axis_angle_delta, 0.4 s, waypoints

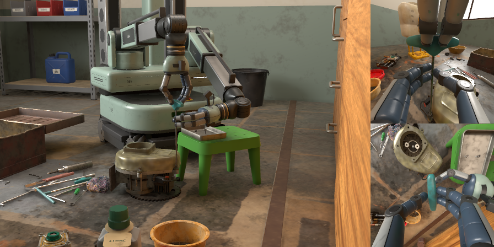R 660 -236 346, 0 0 -100, -6 100 0, 16, tips 0 -17 145, 12 16 146, -12 16 147. L 660 -229 276, -8 -99 -11, -100 8 0, 0, tips 0 9 145, 12 -8 147, -12 -8 147. Camera 1989 -900 585, -87 45 -21, 46 89 0

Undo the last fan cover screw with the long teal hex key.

right position: 0.0 0.0 2.1; rotation: 0.00 0.00 -1.00 30.7; gripper: 2.4; thumb: 0.0 -0.3 0.0; index: 0.0 0.3 0.0; middle: 0.0 0.4 0.0
left position: 0.0 0.0 0.0; gripper: 0.0; thumb: 0.0 -0.6 -0.3; index: 0.0 0.6 -0.2; middle: 0.0 0.6 -0.2
